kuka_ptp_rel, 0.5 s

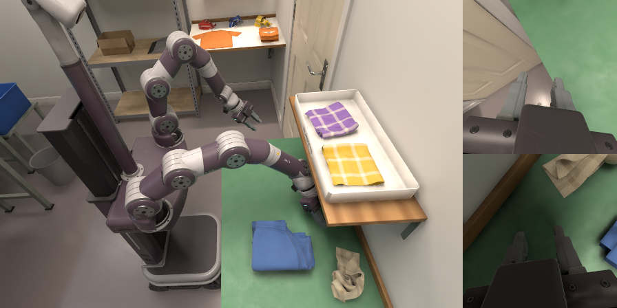R joints -12 55 10 69 -62 38 104, 662 -186 798, 46 -46 -76, -70 -71 0, 40. L joints 24 4 33 121 -55 -21 -11, 448 289 860, 62 -5 -78, -57 -72 -41, 36. Torso joints 584. Base. Camera 371 -630 1653, -4 68 -73, 100 -2 -7

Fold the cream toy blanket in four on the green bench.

R: PTP_REL {A1 5.17, A2 3.31, A3 -2.48, A4 -4.18, A5 5.15, A6 0.44, A7 -6.72}
L: PTP_REL {A1 0.06, A2 0.02, A3 -0.02, A4 0.02, A5 -0.06, A6 -0.05, A7 0.01}
